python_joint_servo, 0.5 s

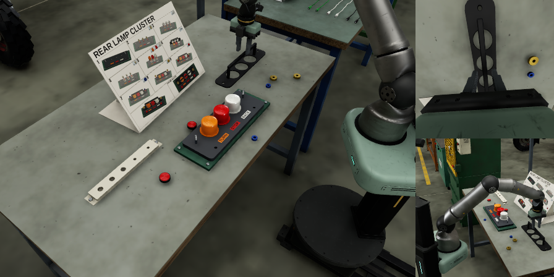R joints 59 42 32 84 -24 61 100, 504 -362 84, 0 0 -100, -86 51 0, 32. Torso joints 461. Base. Camera 566 834 810, 5 -69 -73, -100 -7 1
arm.servo_j([1.028, 0.729, 0.565, 1.474, -0.422, 1.058, 1.738])
arm.gripper.move(0.032)
torso.move(0.461)
base.move(0.000, 0.000, 0.000)

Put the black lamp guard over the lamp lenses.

arm.servo_j([1.020, 0.748, 0.551, 1.487, -0.430, 1.025, 1.744])
